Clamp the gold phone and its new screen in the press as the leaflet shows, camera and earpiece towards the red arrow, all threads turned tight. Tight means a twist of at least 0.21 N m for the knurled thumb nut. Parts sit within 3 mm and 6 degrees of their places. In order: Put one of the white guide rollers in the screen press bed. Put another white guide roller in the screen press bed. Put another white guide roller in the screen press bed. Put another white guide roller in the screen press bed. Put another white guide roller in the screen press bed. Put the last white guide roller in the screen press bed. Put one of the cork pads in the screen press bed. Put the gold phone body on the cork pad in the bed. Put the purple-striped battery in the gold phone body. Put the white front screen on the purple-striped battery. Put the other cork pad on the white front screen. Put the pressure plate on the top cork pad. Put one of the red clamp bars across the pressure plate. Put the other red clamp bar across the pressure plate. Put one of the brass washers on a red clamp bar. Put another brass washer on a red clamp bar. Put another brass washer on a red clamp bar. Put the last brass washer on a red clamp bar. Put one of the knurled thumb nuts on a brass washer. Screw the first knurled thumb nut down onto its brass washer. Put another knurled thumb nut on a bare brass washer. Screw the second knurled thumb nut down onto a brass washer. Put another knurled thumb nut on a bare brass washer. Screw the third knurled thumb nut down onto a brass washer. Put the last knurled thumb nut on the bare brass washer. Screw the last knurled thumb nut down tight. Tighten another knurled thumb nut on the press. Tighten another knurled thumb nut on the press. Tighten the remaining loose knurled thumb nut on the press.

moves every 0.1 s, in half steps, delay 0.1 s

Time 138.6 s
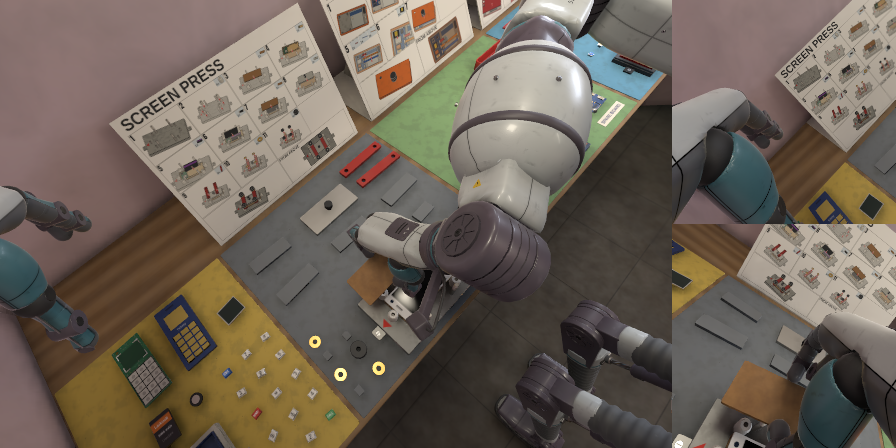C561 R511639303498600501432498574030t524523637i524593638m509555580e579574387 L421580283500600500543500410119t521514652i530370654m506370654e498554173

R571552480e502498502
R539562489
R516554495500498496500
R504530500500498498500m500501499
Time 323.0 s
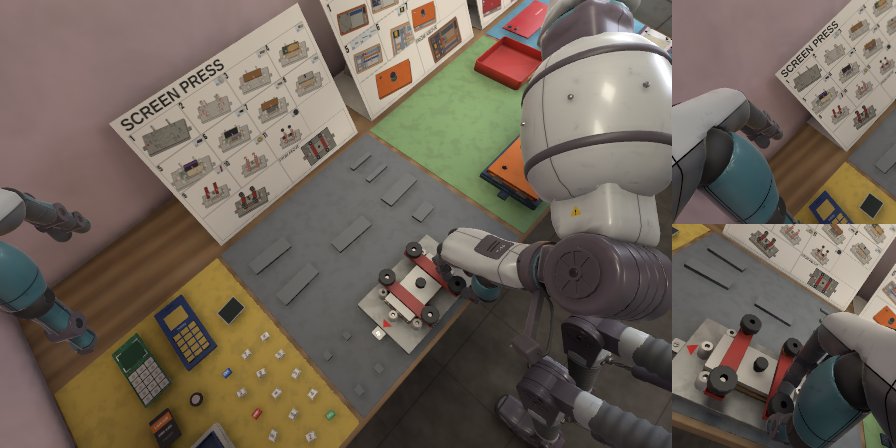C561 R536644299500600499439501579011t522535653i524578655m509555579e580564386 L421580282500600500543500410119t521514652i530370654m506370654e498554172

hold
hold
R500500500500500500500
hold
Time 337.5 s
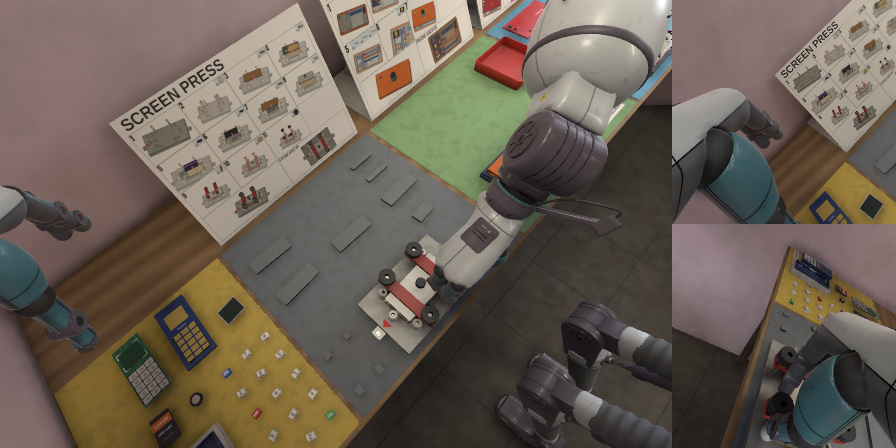C561 R535644299501600501418501443012t521535654i523580655m509554593e612562411 L421580283500600500543500410119t521514652i530370654m506370654e498554172

Rt503526491i505472490
Rt503527491m500500496
Ri503472490m500500496
Rm500500496
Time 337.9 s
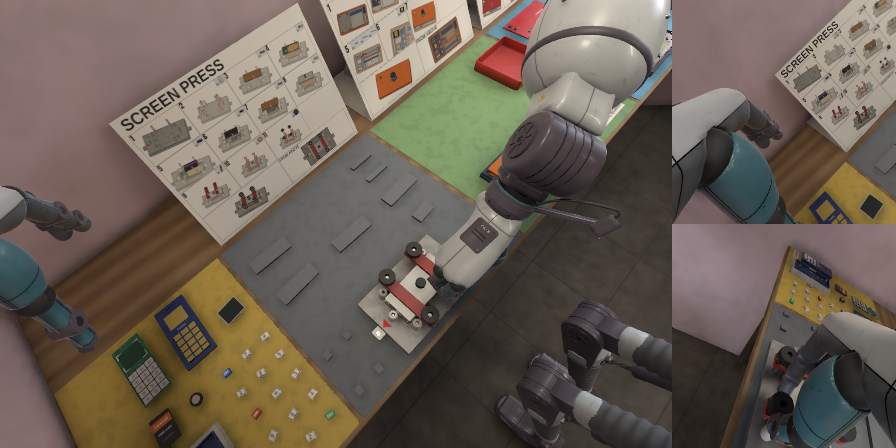C561 R535644299501600500418501443010t521536653i524579655m509553588e612562411 L421580283500600500543500410119t521514652i530370654m506370654e498554172

Rm500500496
R500498500500502500500
R500498500500516500500t504527491m500500496
R500500500500530500500
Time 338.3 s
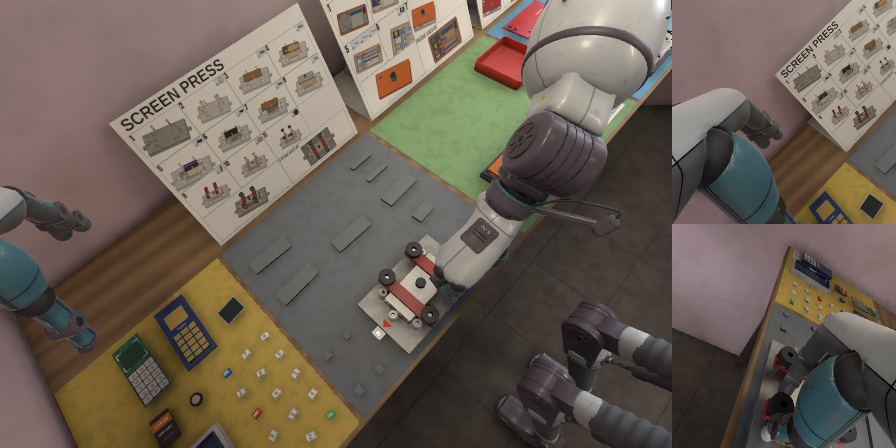C561 R535644299501600500418501443010t521536653i523579655m509554583e612562411 L421580283500600500543500410119t521514652i530370654m506370654e498554172

R500500500500532500500
R500498500500528500500m500502498e487498491
R500498500502524500500
R500500500502524500500
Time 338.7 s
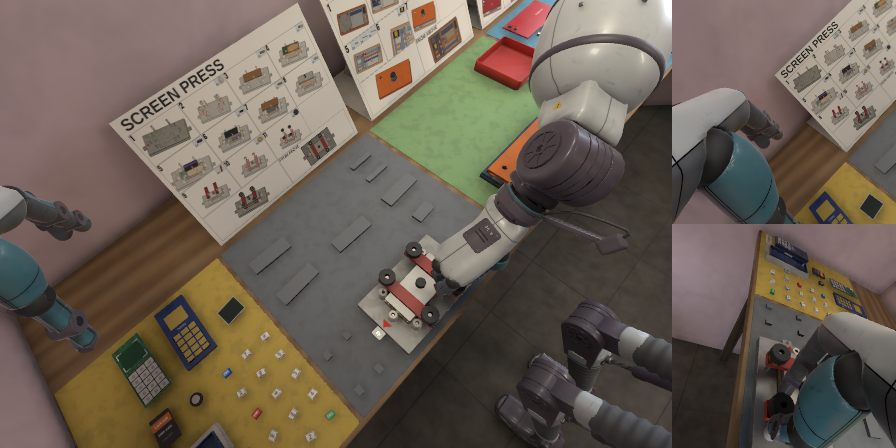C561 R535644299501600499408501462010t520536653i523578655m509554580e610563410 L421580283500600500543500410119t521514652i530370654m506370654e498553172

R500500500502524500500
R500498500500524500500
R500498500500524500500e483492485
R500500500502524500500
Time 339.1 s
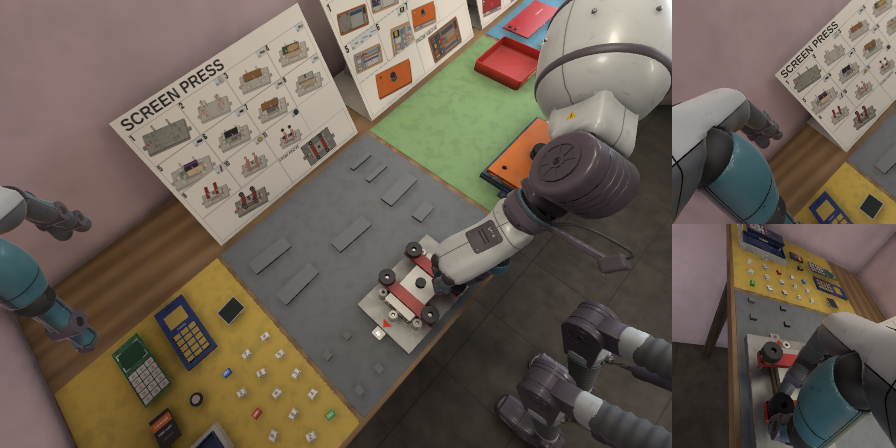C561 R535644299501600500402501478011t520536653i523578655m509556579e607564409 L421580283500600500543500410119t521514652i530370654m506370654e498553172

R500500500502524500500
R500498500502524500500
R500498502500524500500
R500500500500524500500
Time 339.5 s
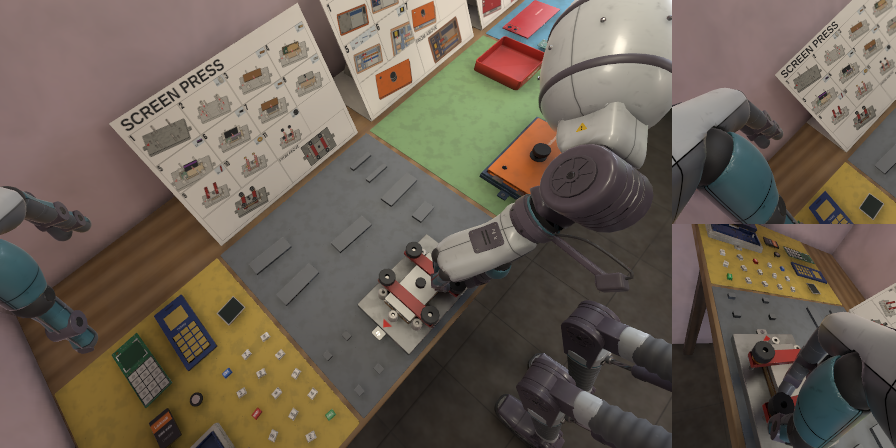C561 R535644299501600500400501498011t521536653i523578655m509556579e602563405 L421580283500600500543500410119t521514652i530370654m506370654e498554172

R500500500502524500500
R500498500502522500500e478486480
R500498500502522500500
R500500500502524500500
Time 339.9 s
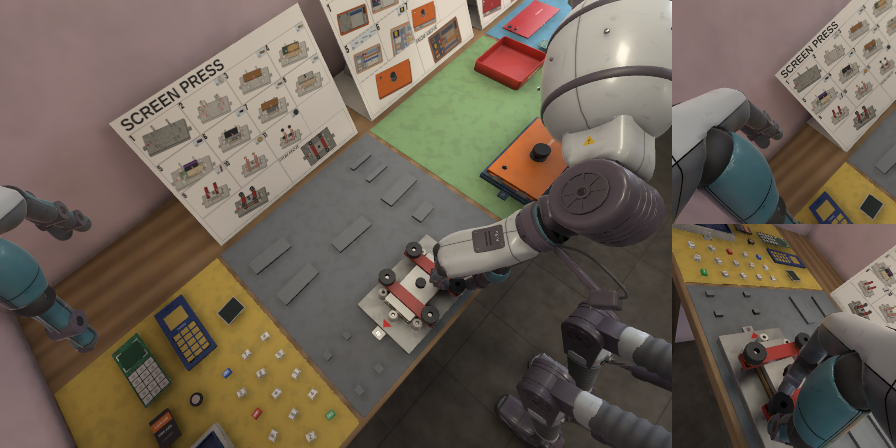C561 R535644299500600499401500515011t521536653i523578655m509556579e598562402 L421580283500600500543500410119t521514652i530370654m506370654e497554172

R500500500500524500500t505528491i505473490
R500498500500524498500
R500498500502524498500
R500500500502524500500
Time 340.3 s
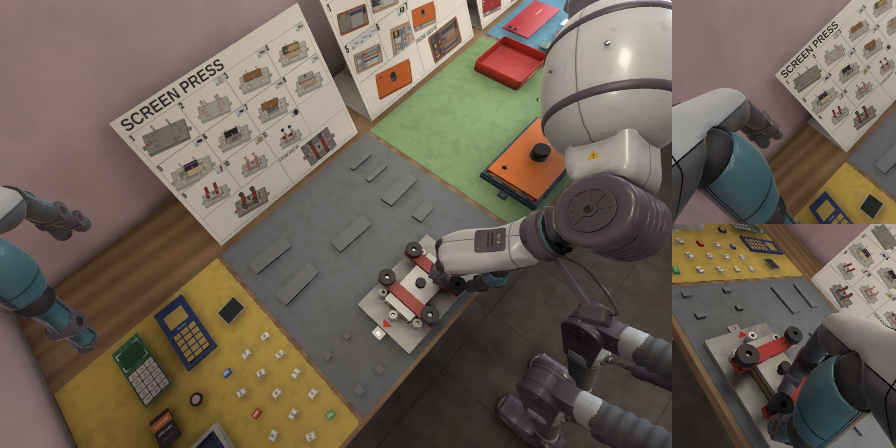C561 R536644299501600499405501530011t521536653i524578655m509556579e594562399 L421580283500600500543500410119t521514652i530370654m506370654e497554172

R500500500502524500500e476492476
R500498500500524500500
R500500500500524500500
R500500500500524500500
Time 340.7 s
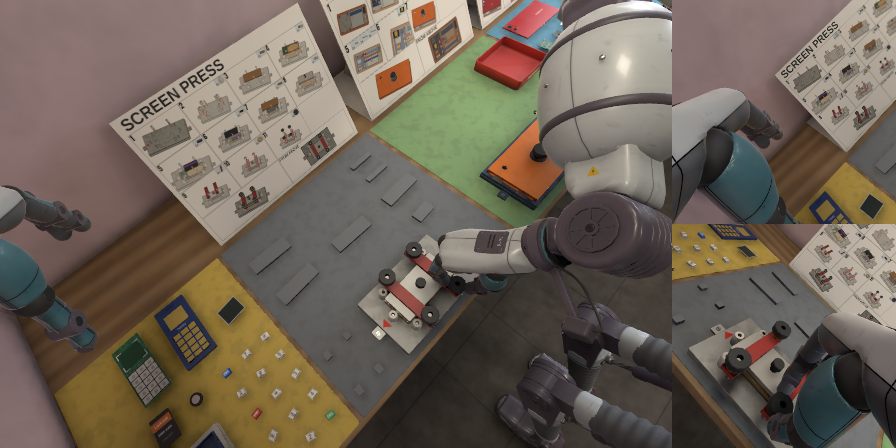C561 R536644299500600499412501548011t521536653i525578655m509556579e589562394 L421580283500600500543500410119t521514652i530370654m506370654e498553172

R500498500502524500500
R500498500502524500500t506528491e478496476
R500500500502524498500
R500500500500524498500
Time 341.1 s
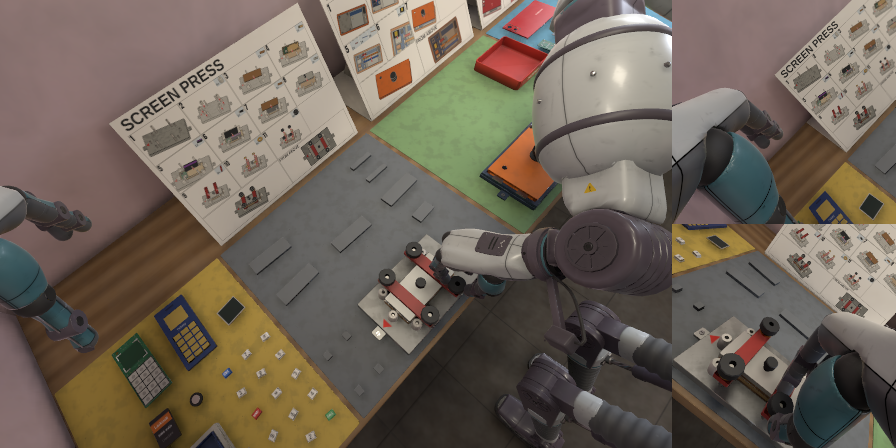C561 R536644299500600499421500561011t521536653i525578655m509556579e585562391 L421580283500600500543500410119t521514652i530370654m506370654e498553172

R500498500500524500500
R500498500502524500500e480496476
R498500498502522500500
R498500498500522500500
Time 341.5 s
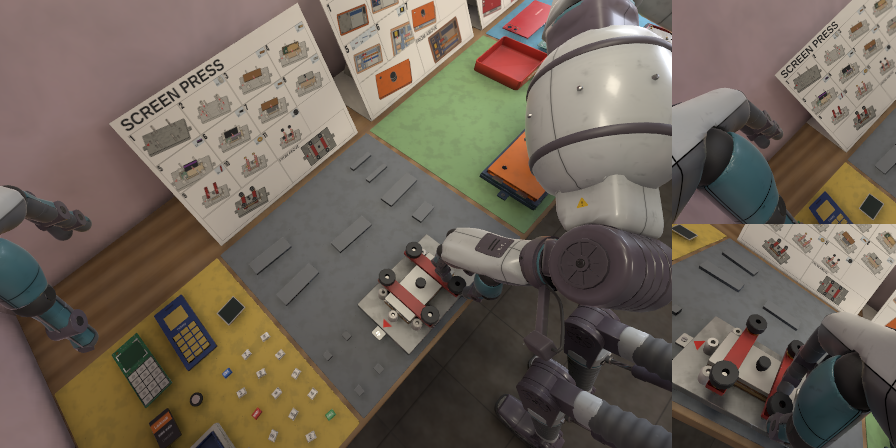C561 R536644299500600499433501574011t522535653i525578655m509556579e581562387 L421580283500600500543500410119t521514652i530370654m506370654e498553172

R500498500500514500500
hold
Rt508528491i503474490
hold
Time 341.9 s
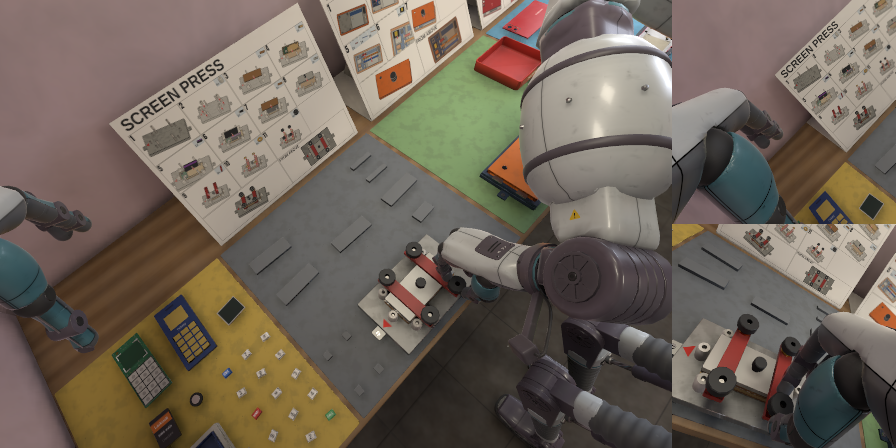C561 R536644299500600500440500580011t520536653i525578655m509556579e579563384 L421580283500600500543500410119t521514652i530370654m506370654e498553172

hold
hold
hold
R498498500
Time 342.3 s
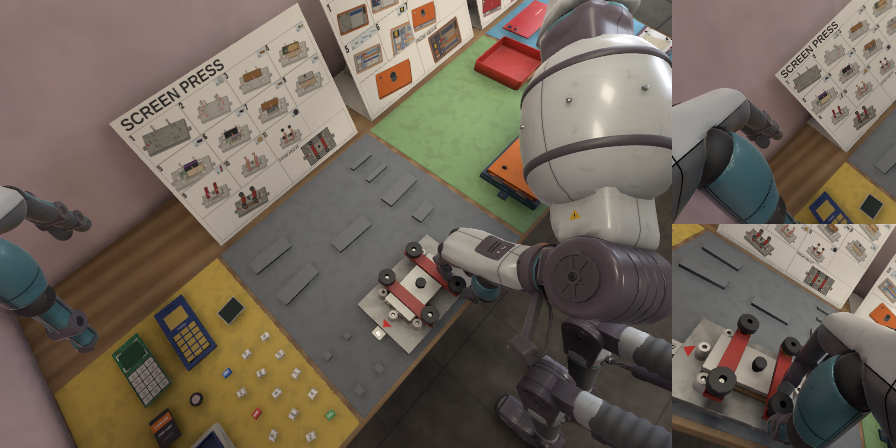C561 R536644299500600500440500580011t521535653i524578655m509556579e579563384 L421580283500600500543500410119t521514652i530370654m506370654e498553172

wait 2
Rt504515496i501487496
Rt499500500i500499500
Rt500499500i500501500
hold
Rt501500500i500501500
Rt501500500
Rt501496500i499505500m500500501
Rt501494500i499507500m500499506
Rm500498509
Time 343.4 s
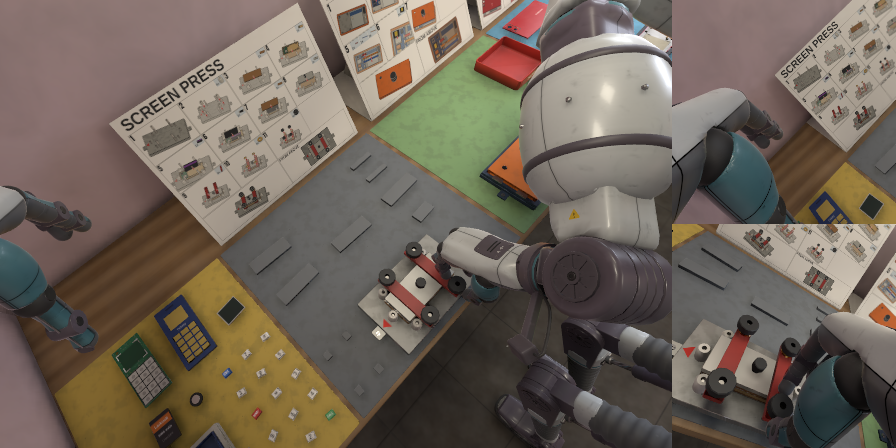C561 R536644299500600500440500580021t521529653i523584655m509555581e579563384 L421580283500600500543500410119t521514652i530370654m506370654e498553172

Rt500498500i499503500m500498509
Rt500501500m499500507
Rm499501505
R500500500500494500500
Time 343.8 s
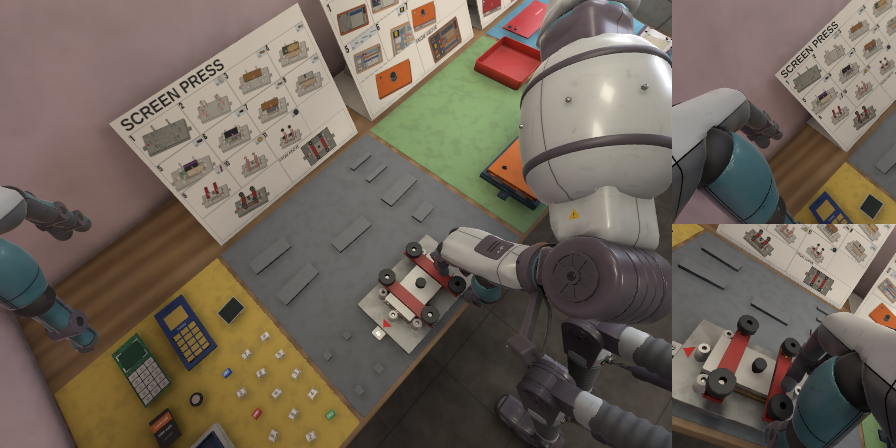C561 R536644299500600500440500580023t521528653i523587655m509554590e579563384 L421580283500600500543500410119t521514652i530370654m506370654e498553172

R500500500500484500500
R500498500500468500500
R502498500500450500500e537488537
R502500502498434500500
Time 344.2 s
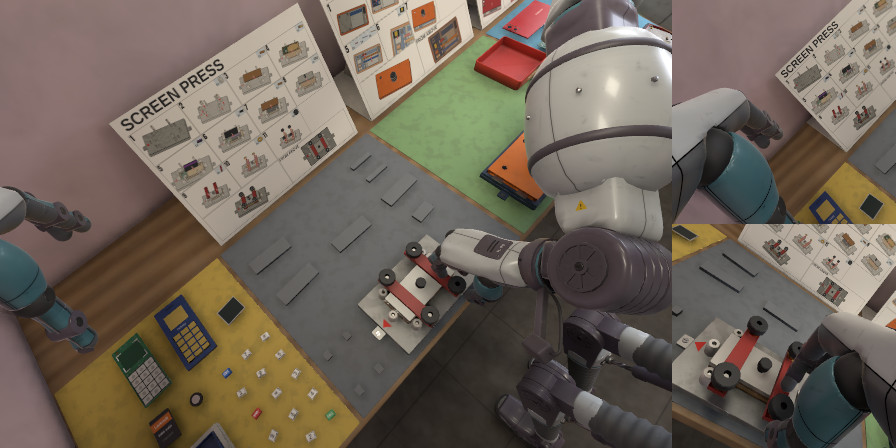C561 R535644299500600500428500569023t521528653i522588655m508554592e581562387 L421580283500600500543500410119t521514652i530370654m506370654e498553172

R500500502498424500500e570496569
R500500502498418500500
R500496500498416500500m500500501
R500498500496418500500e579512564
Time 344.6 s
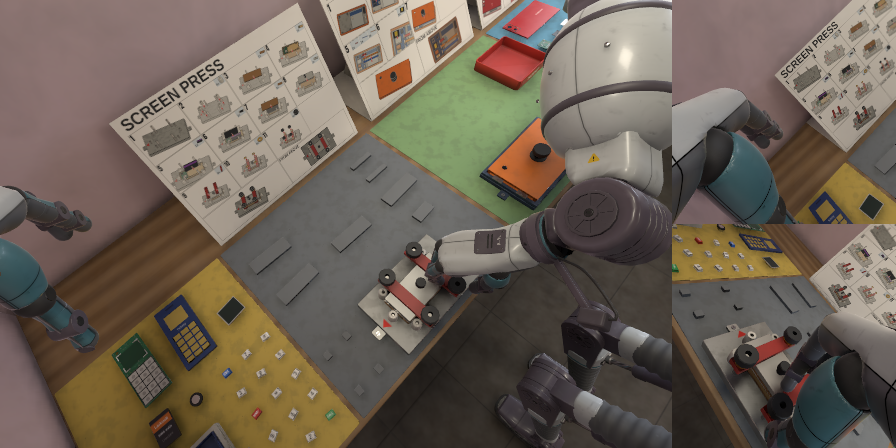C561 R536644299501600501402501521023t521528653i522588655m508554592e594561398 L421580283500600500543500410119t521514652i530370654m506370654e498554172

R500498500496418500500
R500498502496422500500
R500498502496428500500e551502532
R498498500496444500500
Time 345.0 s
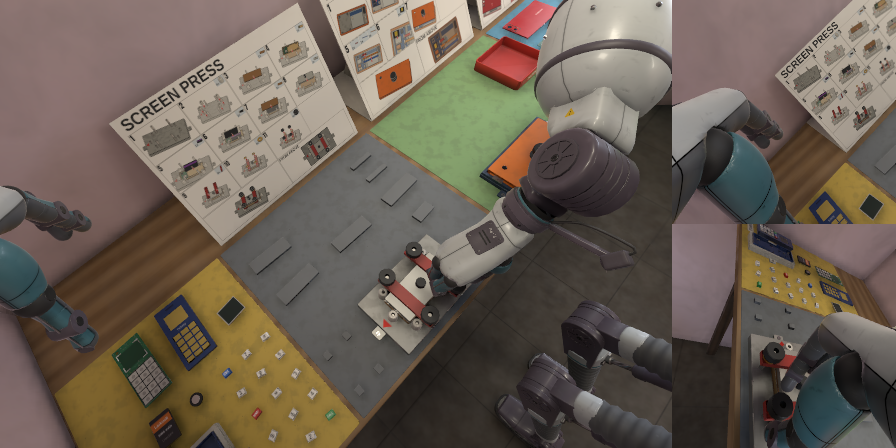C561 R536643299501600502407502465023t521528653i522588655m508554593e607562409 L421580283500600500543500410119t521514652i530370654m506370654e498553172

R498498500496464500500
R500500500496480498500
hold
hold
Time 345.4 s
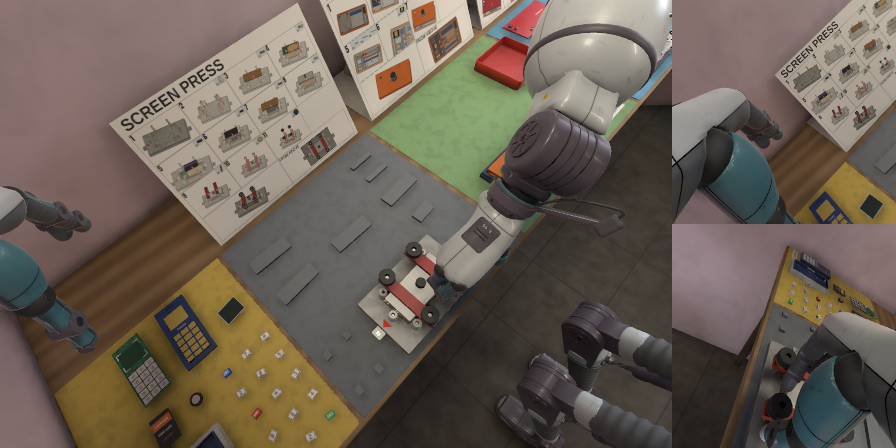C561 R535643299501600501418501443023t521528653i522588655m508554593e612562411 L421580283500600500543500410119t521514652i530370654m506370654e498553172

hold
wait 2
R500502500
hold
hold
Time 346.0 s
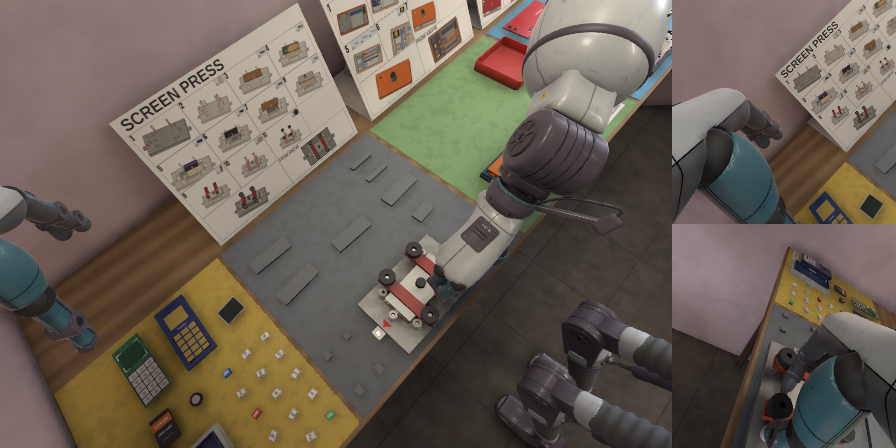C561 R535643299501600500418501443023t521528653i522588655m508554593e612562411 L421580283500600500543500410119t521514652i530370654m506370654e498553172

hold
R500502498
R502504498502500500500t500502500i500497500
Rt500506500i500494500
R500502500t500509500i501491500
Rt500510500i501489500
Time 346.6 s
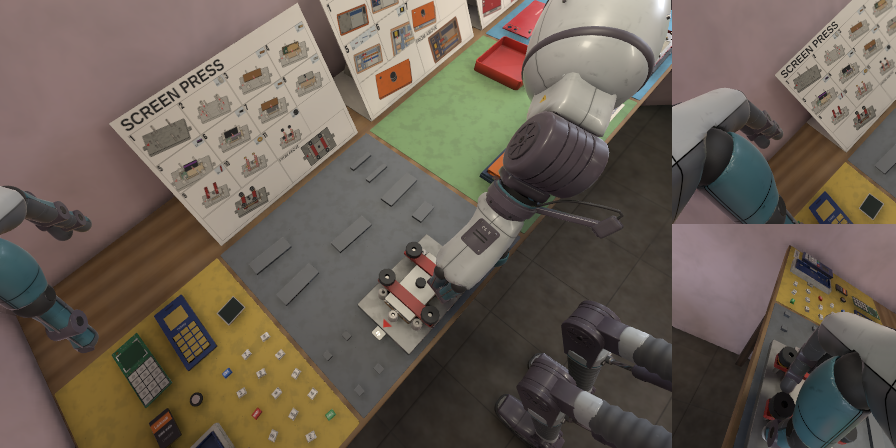C561 R536644298501600501418502443019t521530653i523585655m508554593e611562411 L421580283500600500543500410119t521514652i530370654m506370654e498553172

Rt500506500i501494500
Rt501509497i502490497m500500498
Rt502519493i503479492m500499496
Rt503528489i505471488
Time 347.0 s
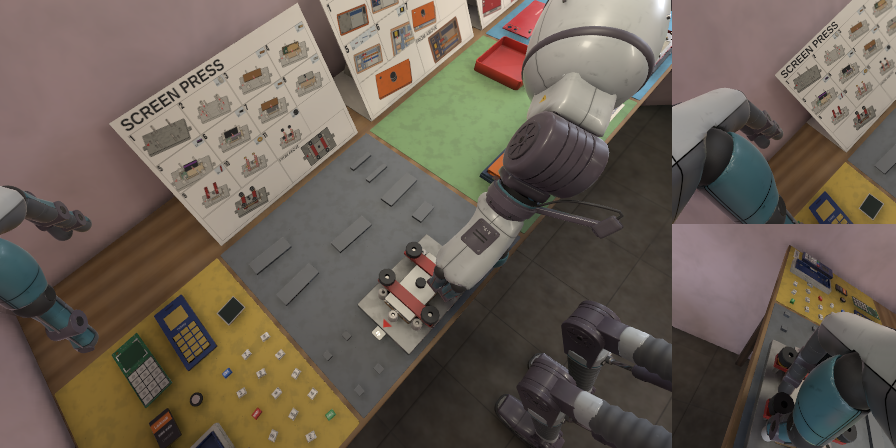C561 R536644298501600501418502443012t521535654i523580656m508554593e611562411 L421580283500600500543500410119t521514652i530370654m506370654e498553172

Rt503528490m500500496
Rt503529491m500500496
Rm501500496
Ri504472489m501500496
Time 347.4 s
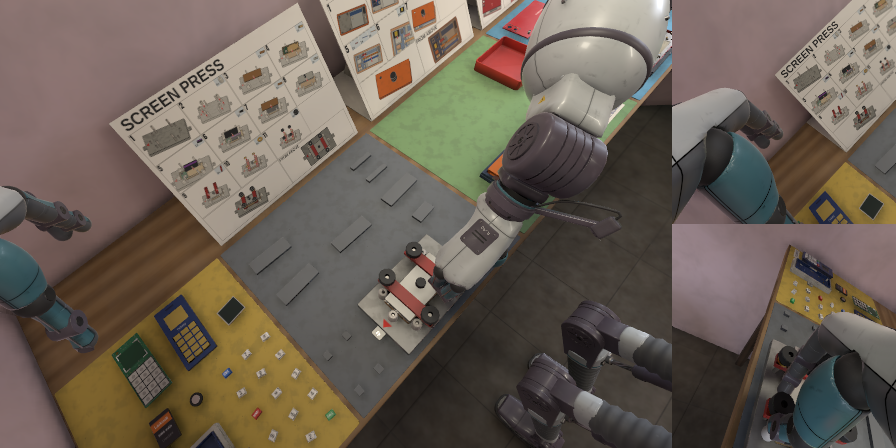C561 R535644299501600501418501443010t521536653i525579655m508554587e611562411 L421580283500600500543500410119t521514652i530370654m506370654e498553172

hold
R500498500500502500500m500500496
R500498500500516500500
R500498500500530500500t504529490m500501497e492496495
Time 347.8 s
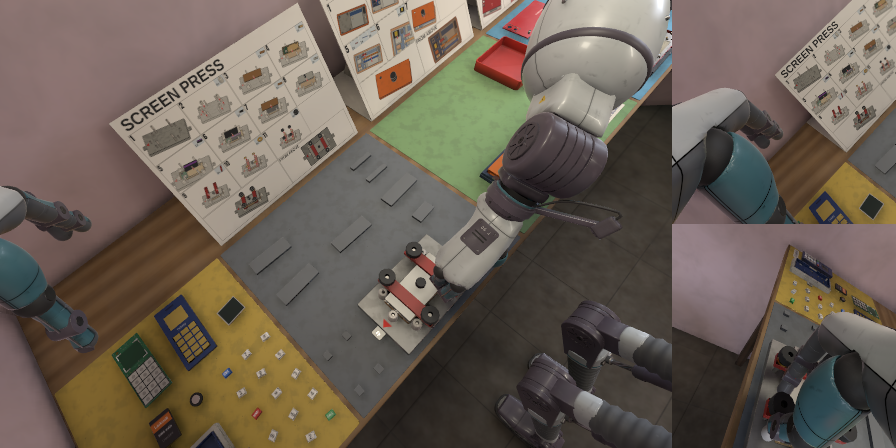C561 R535644299501600501417501445010t521536653i525579655m509554582e611563411 L421580283500600500543500410119t521514652i530370654m506370654e498553172

R500498500500532500500
R500498500502528500500
R500498500502524500500t507529490m500501498
R500498502500524500500
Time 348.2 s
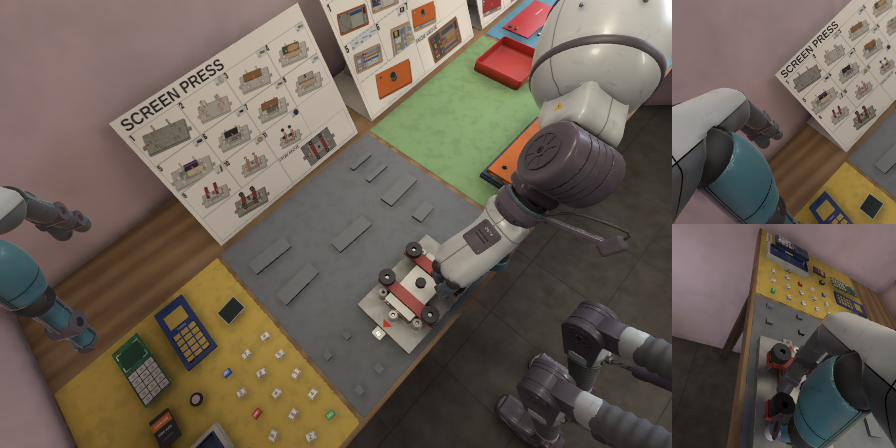C561 R536644298501600500408502462011t519536653i525579655m509555580e609563410 L421580283500600500543500410119t521514652i530370654m506370654e498553172

R500498502500524502500
R500500500502524502500e483494489
R500498500502524500500t508529490
R500498500502524498500
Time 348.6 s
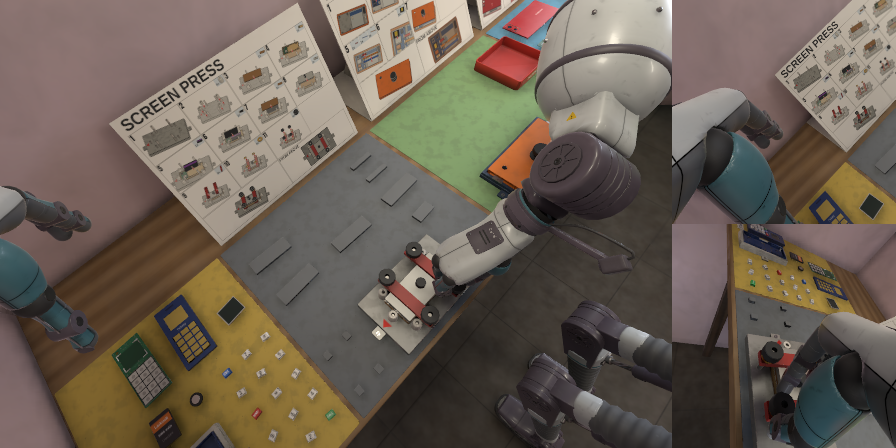C561 R536644298501600500402501478011t519536653i526579655m509556578e606563408 L421580283500600500543500410119t521514652i530370654m506370654e498553172

R500500502502524500500
R500498502500526500500
R500498502500526500500
R500500500502524500500t509529490e476492482
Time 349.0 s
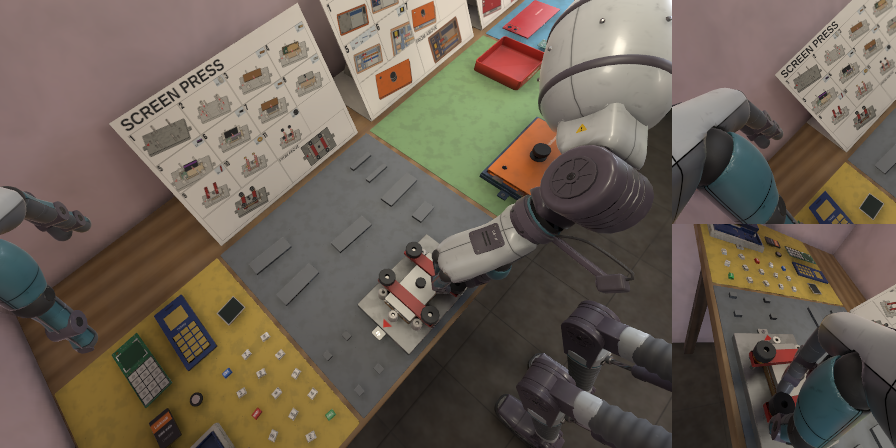C561 R536644299501600500400501496011t520536653i526579655m509556578e603563406 L421580283500600500543500410119t521514652i530370654m506370654e498554172

R500500500502524500500
R500498502502524500500
R500498502502524500500e478490482
R500500502500526500500
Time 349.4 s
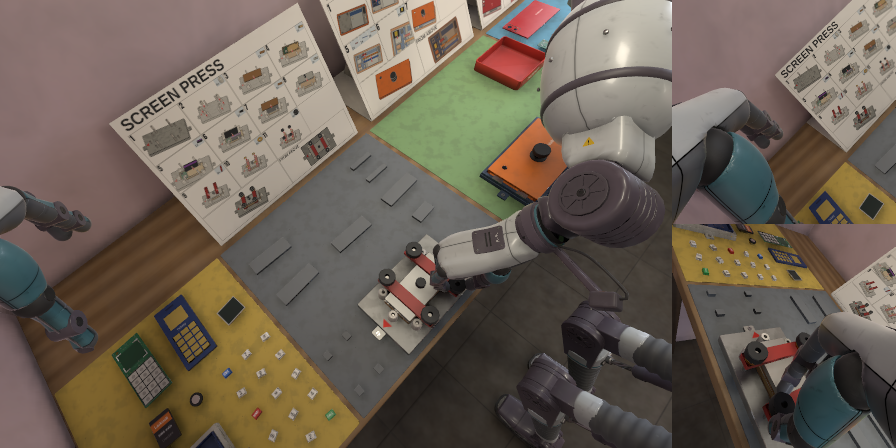C561 R536644299501600500401501513011t520536653i526579655m509556578e598563403 L421580283500600500543500410119t521514652i530370654m506370654e498553172

R500498502500526500500
R500498500502524500500t510529490i502473490
R500500500502518500500
R500498500502512500500
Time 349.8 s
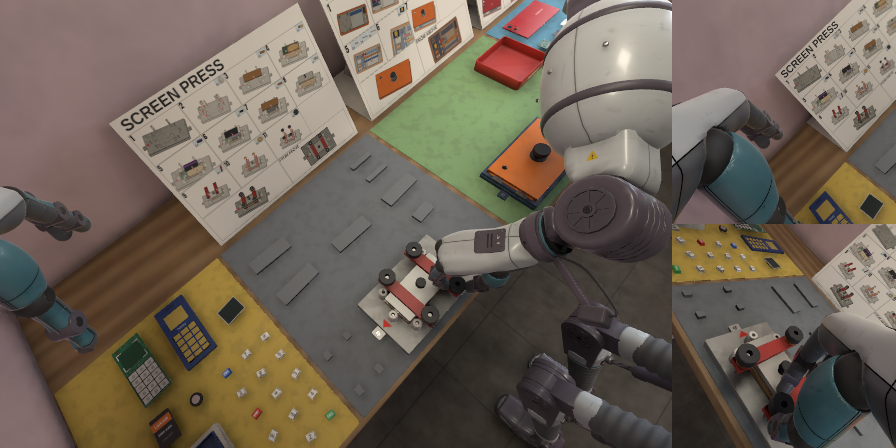C561 R536644299501600500404501530011t521536653i525579655m509556578e594562399 L421580283500600500543500410119t521514652i530370654m506370654e498553172

R502498502500510500500e493490491
R502500502500510500500
R500498502502510498500
R500498500502508498500
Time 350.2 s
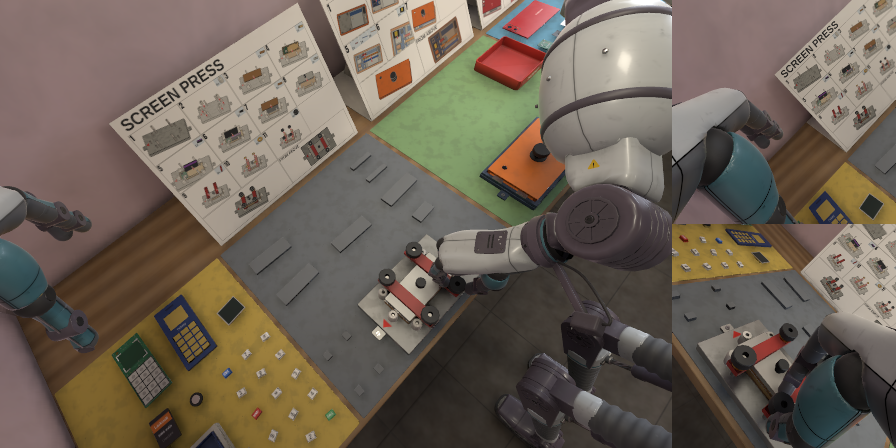C561 R536644299501600500407501537012t522536653i523579655m509556578e592561397 L421580283500600500543500410119t521514652i530370654m506370654e497554172

R500500500500508500500
R502498502500510500500
R502498502500510500500
R500500500500510500500
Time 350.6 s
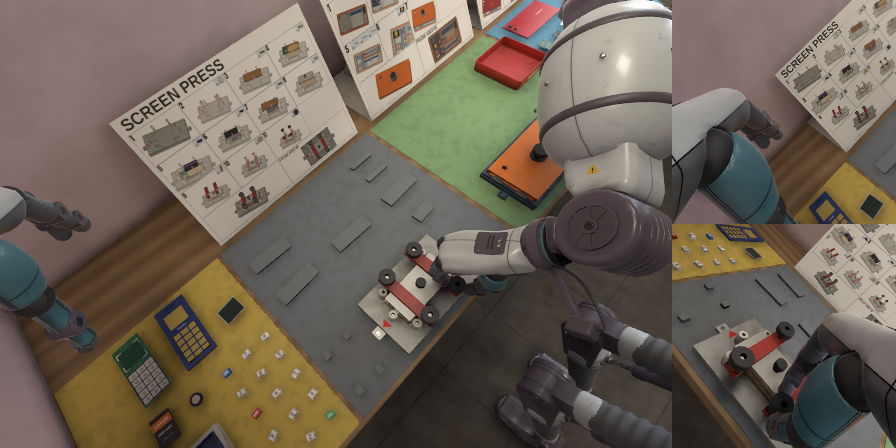C561 R536644299501600500409501542012t523536653i523579655m509556578e590561395 L421580283500600500543500410119t521514652i530370654m506370654e497554172

R502498500500510500500
R502498502500510500500
R500500502500510500500
R502498502502510500500
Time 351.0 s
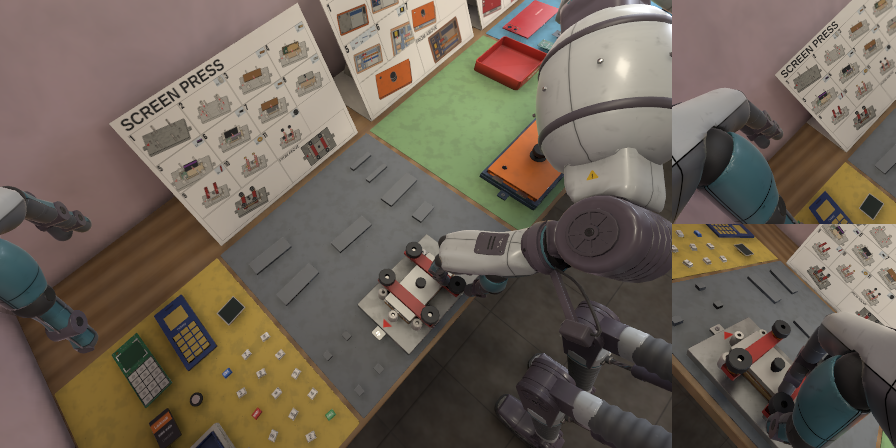C561 R536644299501600499412501547012t523536653i523579655m509556578e589561394 L421580283500600500543500410119t521514652i530370654m506370654e497554172

R502498502502510500500
R500500502500508500500
R500498502500508500500
R502498502500510500500
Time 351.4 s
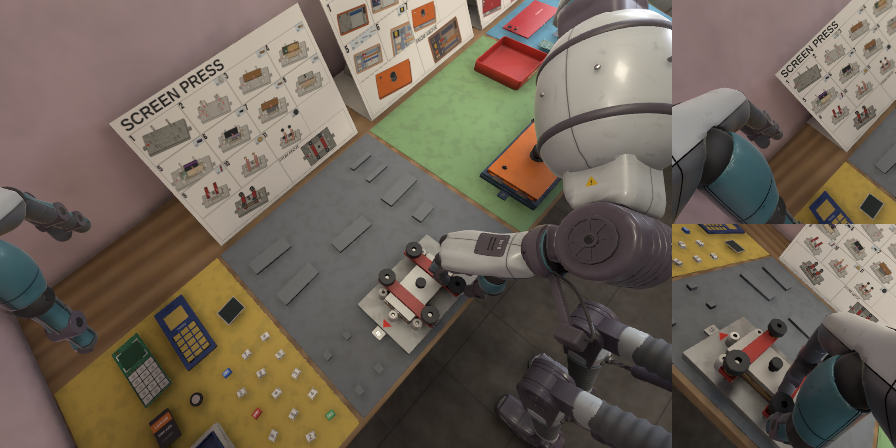C561 R536644299501600500414501552012t522536653i523579655m509556578e588562393 L421580283500600500543500410119t521514652i530370654m506370654e497554172

R502500502500510498500
R502500502500510498500
R502498502502510500500
R502498502502510500500
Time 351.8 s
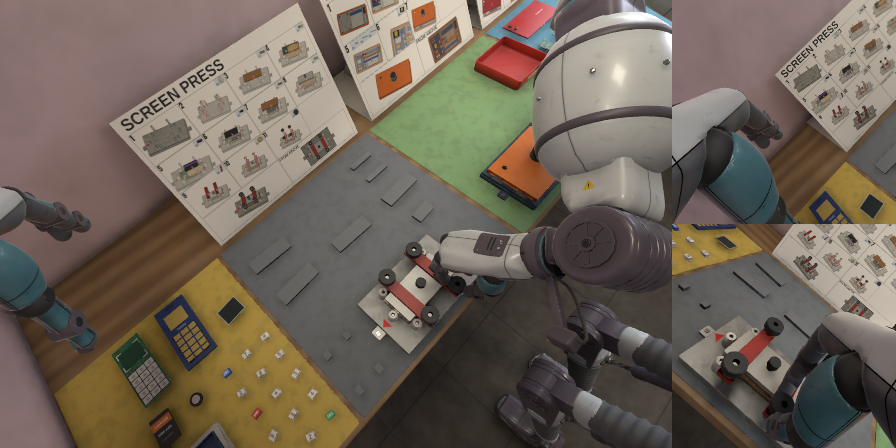C561 R536644299501600499418501557012t522536653i523579655m509556578e586562391 L421580283500600500543500410119t521514652i530370654m506370654e497554172

R502500502500510500500e493492489
R502500502500512500500e493492493
R502498502500516500500
R502498502502522498500
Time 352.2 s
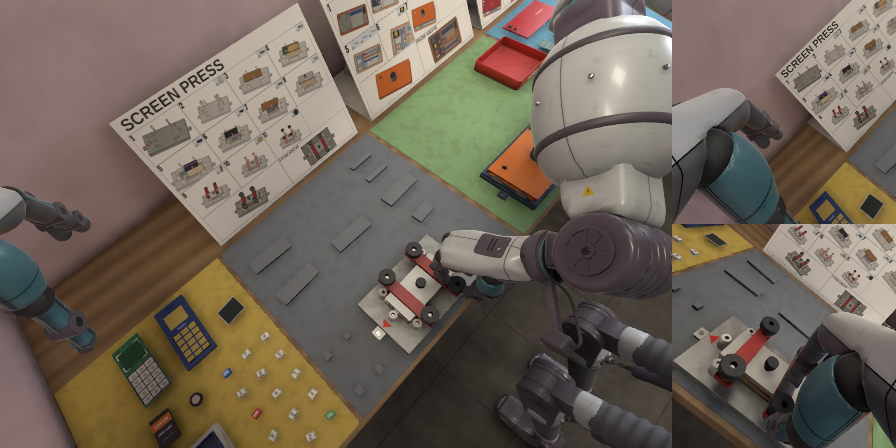C561 R536644299501600499421501562012t522536653i523579655m509556578e585561390 L421580283500600500543500410119t521514652i530370654m506370654e498554172

R502500502502526498500
R502498502500526500500
R502498502500520500500
R502500502500498500500
